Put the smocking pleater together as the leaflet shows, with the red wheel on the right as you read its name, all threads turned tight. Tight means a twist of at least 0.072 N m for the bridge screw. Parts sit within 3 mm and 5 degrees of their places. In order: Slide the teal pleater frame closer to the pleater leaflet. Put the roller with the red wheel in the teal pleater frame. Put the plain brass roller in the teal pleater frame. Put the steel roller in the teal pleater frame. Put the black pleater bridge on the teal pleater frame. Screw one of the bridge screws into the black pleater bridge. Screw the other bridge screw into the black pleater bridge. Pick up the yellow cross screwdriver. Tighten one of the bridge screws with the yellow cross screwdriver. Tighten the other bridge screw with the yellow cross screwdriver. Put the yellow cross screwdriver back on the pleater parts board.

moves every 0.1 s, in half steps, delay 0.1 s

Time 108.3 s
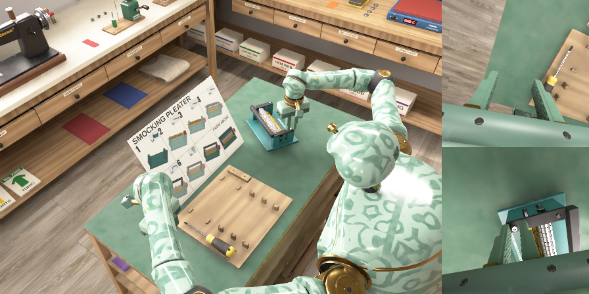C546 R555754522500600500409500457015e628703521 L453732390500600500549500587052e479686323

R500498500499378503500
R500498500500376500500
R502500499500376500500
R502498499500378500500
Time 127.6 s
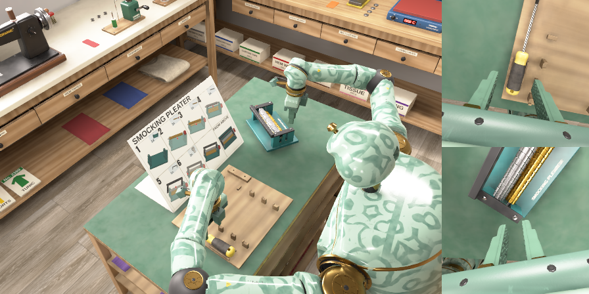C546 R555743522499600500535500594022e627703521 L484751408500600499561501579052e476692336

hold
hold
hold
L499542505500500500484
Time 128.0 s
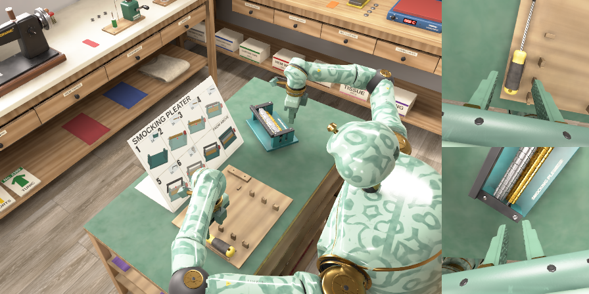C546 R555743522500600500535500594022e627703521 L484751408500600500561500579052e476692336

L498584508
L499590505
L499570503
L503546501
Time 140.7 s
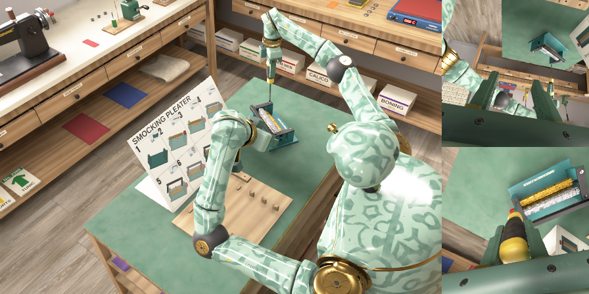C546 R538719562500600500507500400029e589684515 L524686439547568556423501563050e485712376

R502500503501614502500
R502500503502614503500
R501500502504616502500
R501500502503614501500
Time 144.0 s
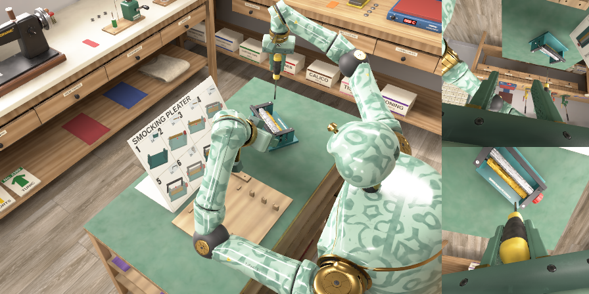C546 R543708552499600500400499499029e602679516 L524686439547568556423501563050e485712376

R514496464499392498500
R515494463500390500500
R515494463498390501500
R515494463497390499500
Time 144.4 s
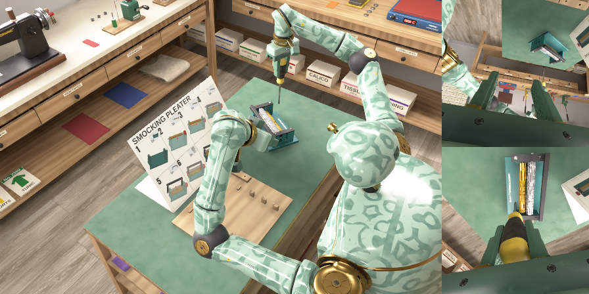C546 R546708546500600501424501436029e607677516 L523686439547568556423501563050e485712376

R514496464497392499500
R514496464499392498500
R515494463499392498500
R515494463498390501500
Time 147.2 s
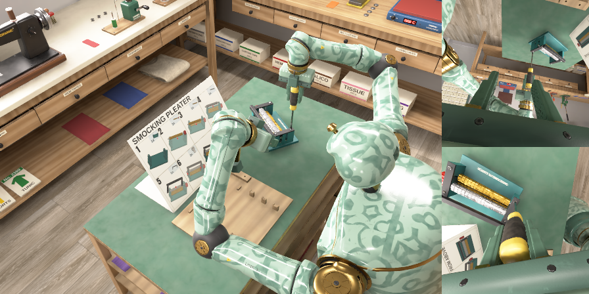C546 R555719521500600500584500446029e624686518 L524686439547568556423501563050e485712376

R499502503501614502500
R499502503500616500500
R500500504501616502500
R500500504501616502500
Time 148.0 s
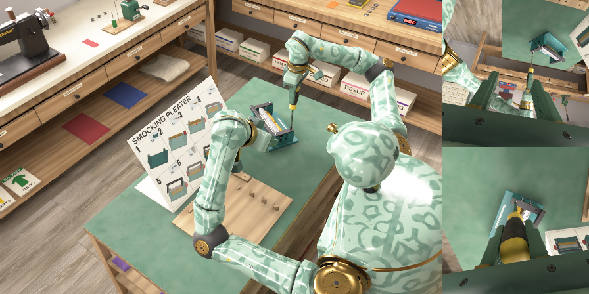C546 R555719522500600499439499421029e623690519 L523686439547568556423501563050e485712376

R504500502503614501500
R503500501503606501500
R501500502502568499500
R501500502502526499500
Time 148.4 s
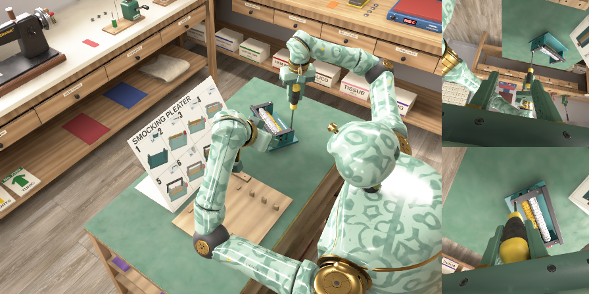C546 R556719522499600499401499490029e623692520 L524686439547568556423501563050e485712376

hold
R503500501503502501500
hold
hold
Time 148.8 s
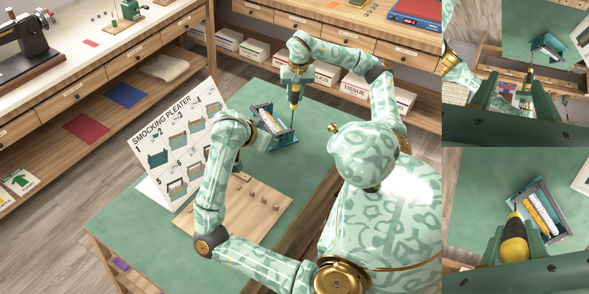C546 R556719522499600499400499501029e623692520 L524686439547568556423501563050e485712376

R501500502502536499500
R503500501502572499500
R503500501502588499500
R503500498502582499500
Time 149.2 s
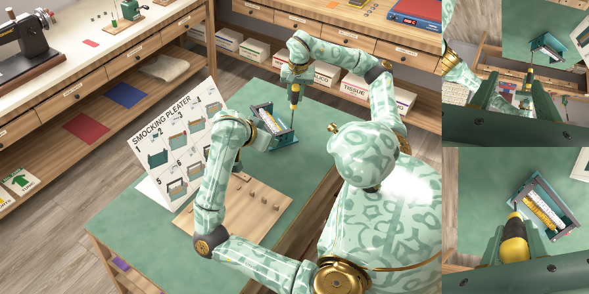C546 R556719522500600499406500533029e623693520 L523686439547568556423501563050e485712376

R502500499502554499500
R502500499502524499500
hold
hold
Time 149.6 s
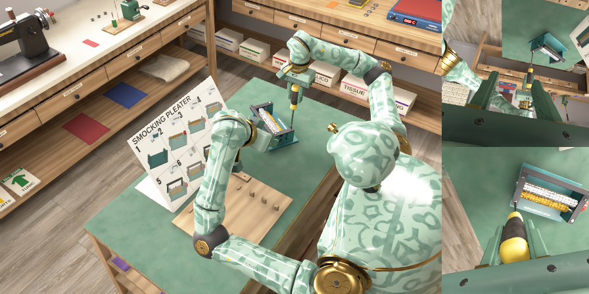C546 R556719522500600499420500560029e622694520 L524686439547568556423501563050e485712376

R503490501
R503480501
R502466499e497474495
R500450496503496501500e495458491
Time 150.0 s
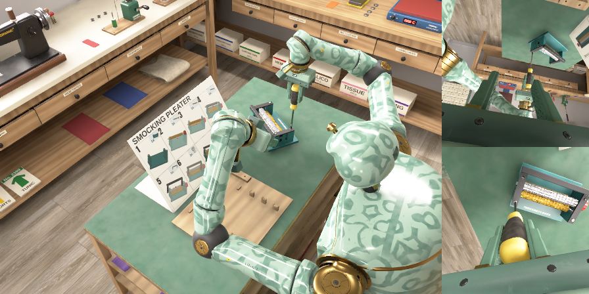C546 R556719522500600498420501560029e622694520 L523686440547568556423501563050e485712376

R497438479502470503500e494454490
R492448463497440506500e495466491
R485474455493414511500
R482486450490398515500
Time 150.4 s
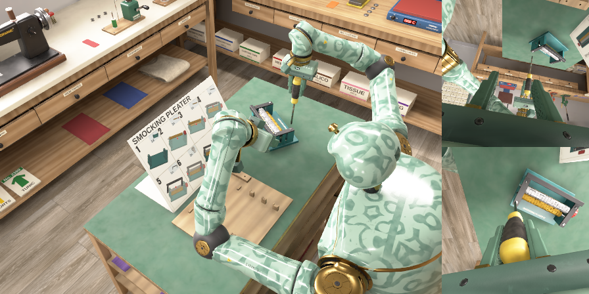C546 R555708517497600498406498535029e621686518 L524686439547568556423501563050e485712376

R483490443492392518500
R483490440495390519500
R483490440497392523500
R483492443498392524500
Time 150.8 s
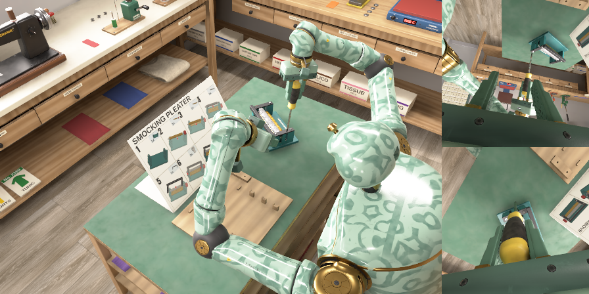C546 R551707507491599489406488468029e621686518 L524686439547568556423501563050e485712376

R483490443500394528500
R484490442502394531500
R484490442504394535500
R484490442505394536500
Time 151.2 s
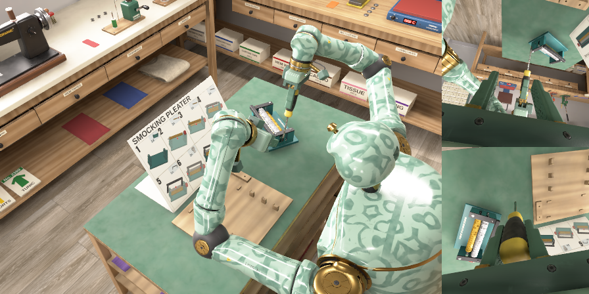C546 R547705496484597480459475412029e619686519 L524686439547568556423501563050e485712376

R483490443508396537500
R482488441510398541500
R482488441512400544500
R484490442513400546500
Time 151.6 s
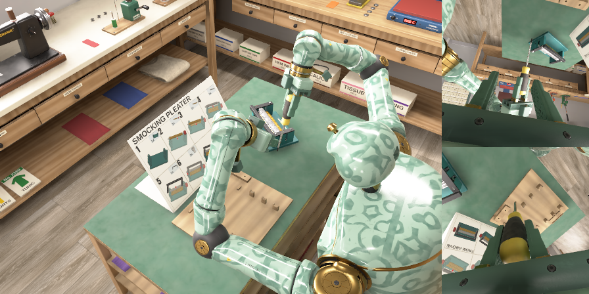C546 R544703484476593471538482409029e617687519 L523686439547568556423501563050e485712376

R485490444516400546500e491500501
R483488443518402550500
R482488441520404553500
R484488442521406555500
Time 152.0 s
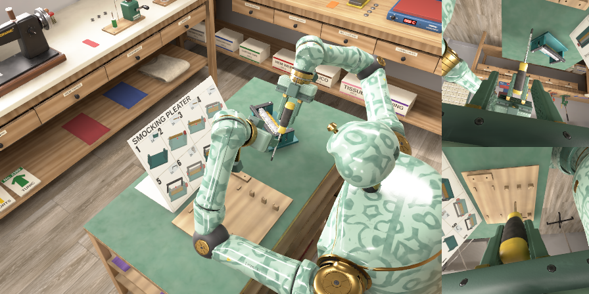C546 R540701472469588463590513458029e614687519 L524686439547568556423501563050e485712376

R484488442524408556500
R483488443525408557500 L503502501
R483488443527410561500e479504501 L513518513
R486488448526418559500e483500499 L524536530
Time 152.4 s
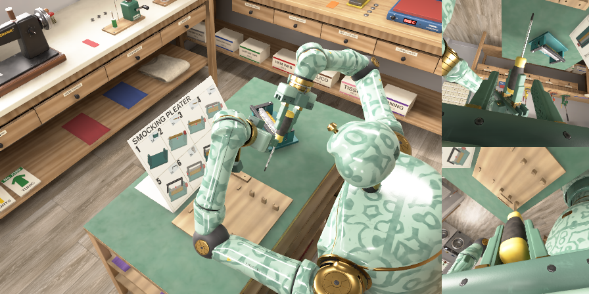C546 R536698460463582455582551526029e609688520 L524686439547568556423501563050e485712376

R492492467515450538500e491502501 L532544539
R499496487506480515500e497504502 L534546538
L528540532
L522532526e527532526
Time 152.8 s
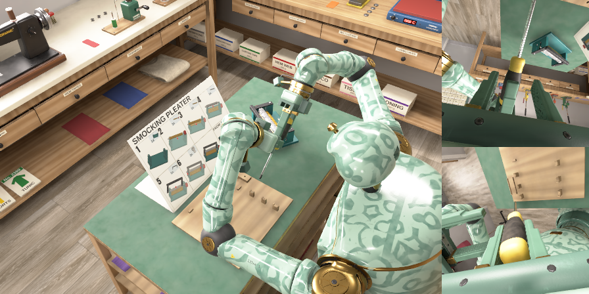C546 R534697453460577450548564560029e607688520 L529695446547568556423501563050e490720383

L519526521e525528522
L517522518
L511512510
L504504502501500502460
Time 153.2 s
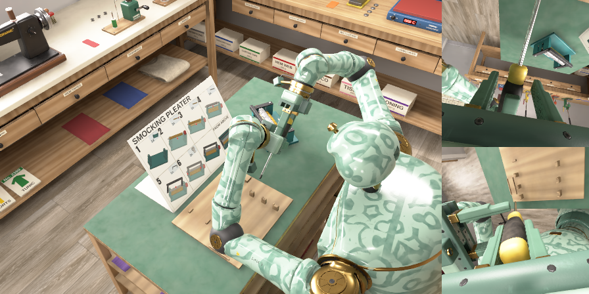C546 R534697453460577450548564560029e607688520 L534701451547568556423501563050e495726387

L499500498501500502460
L499500498500500500464
hold
hold
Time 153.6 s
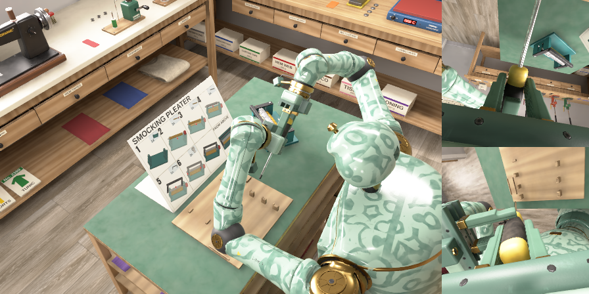C546 R534697453460577450548564560029e607688520 L534702452546568556423500563028e495727387

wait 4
R500498500498500501521
hold
L502498499
hold
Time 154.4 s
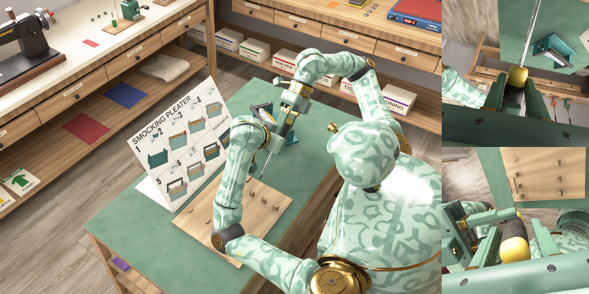C546 R534697453460576450548565559050e607689520 L534702452546568556423500563028e495727387

R502500499
hold
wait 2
R519466521
R534432542
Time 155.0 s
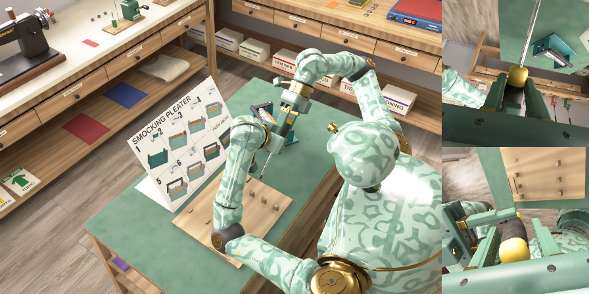C546 R534697453459576450548565559050e607689520 L534702452546568556423500563028e495727387

R543416553
R541422550502500499500 L498502497496494498500
R527450530 L485516486474468480500
R511480510 L469532472453440463500
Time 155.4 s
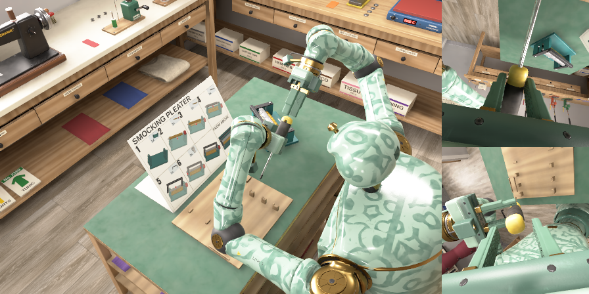C546 R543681464459576450548565559050e613685519 L533702451546569556420504560028e493726385

L461540465441424456500e450474434
L459538466441420456500e455472436
R502498499 L462538467442416457500
L461540465444414461500
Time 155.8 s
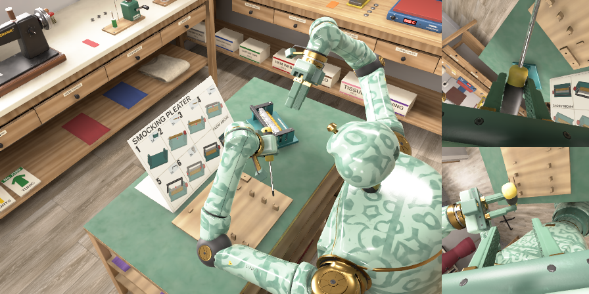C546 R543680464460577450548564559050e613685519 L526710446541577550410542510028e485722375

L460540463448412463500
L461538465449410465500
L464538466450408467500e482462446
L462538467452408470500e486464448
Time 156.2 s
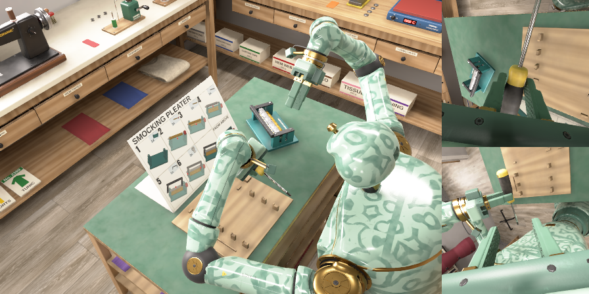C546 R543680464460577450548564559050e613685519 L518719439533585542441553439028e478714361

L461538465456406473500e489462453
L461538465457402474500e491460454
L461538465458402476500e494460459
L463538464460402479500e497460460
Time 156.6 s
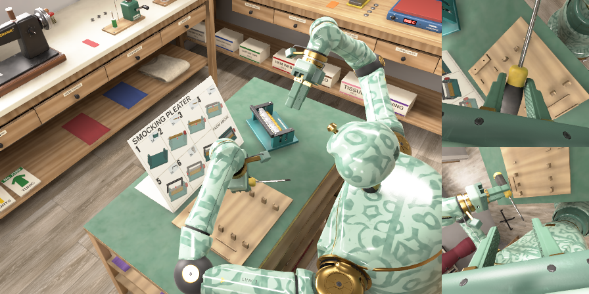C546 R543680464460577450549564559050e613685519 L509728431525592531516528405028e476704348

L461538465462398483500e499462463
L461536465466398485500
L461538465468396489500
L462538467469396491500
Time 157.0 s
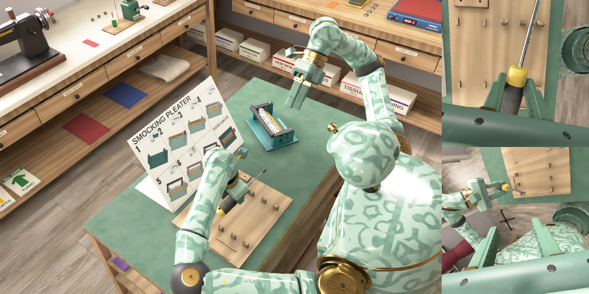C546 R543680464460577450548564559050e613685519 L501736425518596522573502432028e476699343

L462536467473396493500
L462536467475394496500
L463538464477394500500
L461542465478394502500
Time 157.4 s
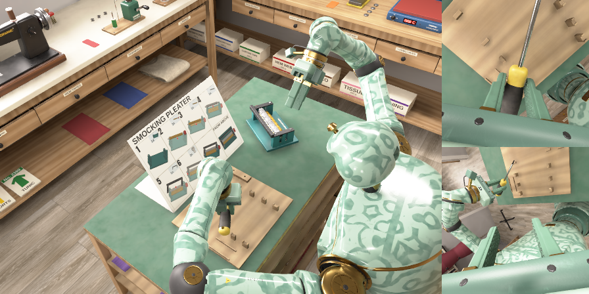C546 R543680464460577450549564559050e613685519 L493744418509599512599490503028e477692339

L465550467481398504500
L467558471485408506500
L479562480491438505500
L489562490497468502500
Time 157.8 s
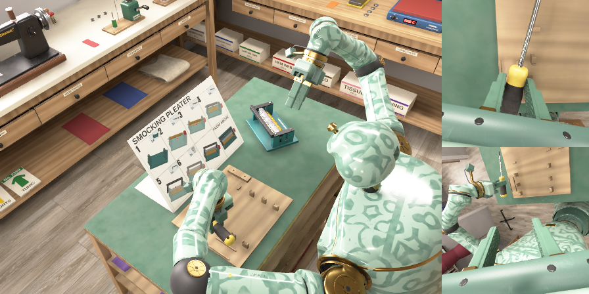C546 R543680464460577450549564559050e613685519 L485755411501600502572498570028e477688338

L497560495498488501500
L501550497
L502536499
L501522502
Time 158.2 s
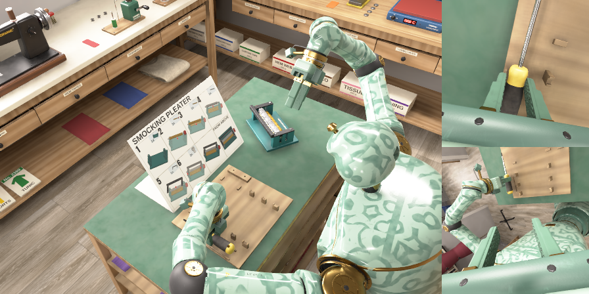C546 R543680464460577450549564559050e613685519 L484768410500600500561500579028e476693340

hold
L500500500
L502498499
hold
L502498499500500500518
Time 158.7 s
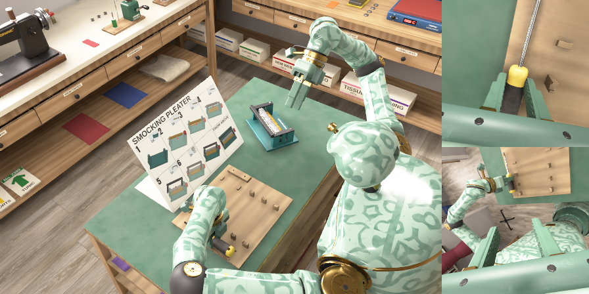C546 R543680464460577450548564560050e613685519 L484771410500600500561500579028e476695340

hold
hold
hold
L500494500
L500462500
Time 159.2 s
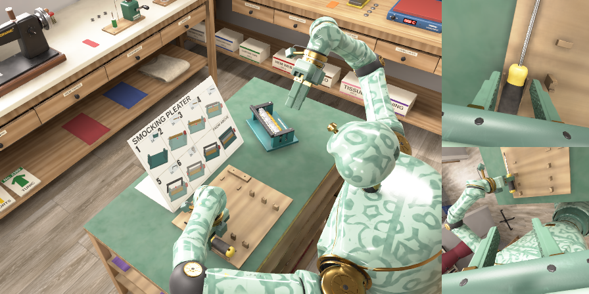C546 R543680464460577450549564559050e613685519 L484771410500600500561500579046e476695340

L500424500
L502404499
L503404498
L502404499
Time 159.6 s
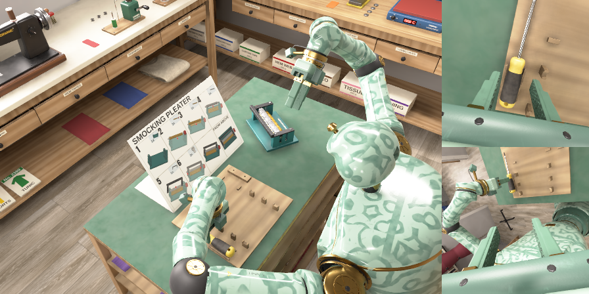C546 R543680464460577450548564559050e613685519 L484758410500600500561500579046e477688339

L502412499
L502442499
hold
L500498500
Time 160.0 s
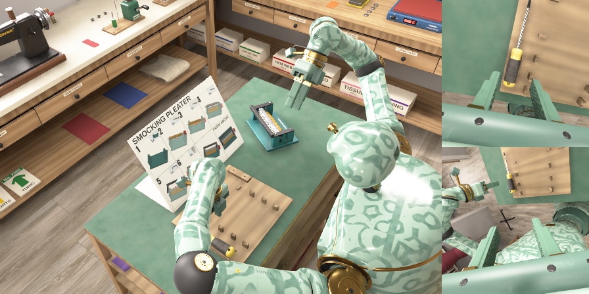C546 R543680464460577450548564559050e613685519 L484741410500600500561500579046e481678337

hold
hold
hold
hold
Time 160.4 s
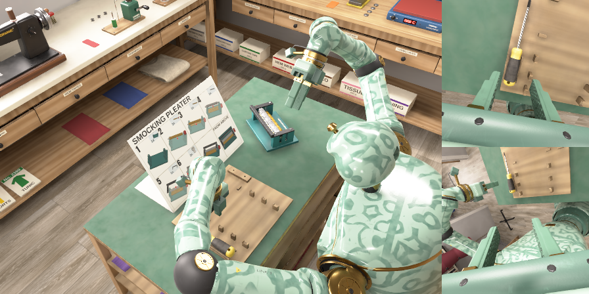C546 R543680464460577450549564559050e613685519 L484741410500600500561500579046e481678337

L500500500
hold
hold
hold
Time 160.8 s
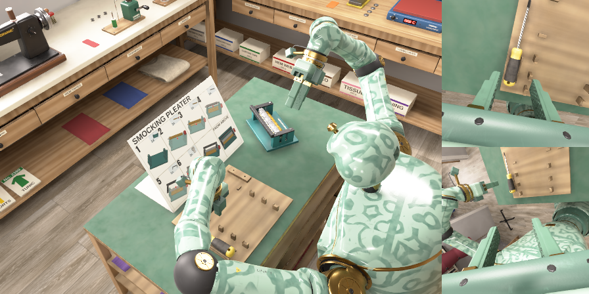C546 R543680464460577450549564559050e613685519 L484741410500600500561500579046e481678337

hold
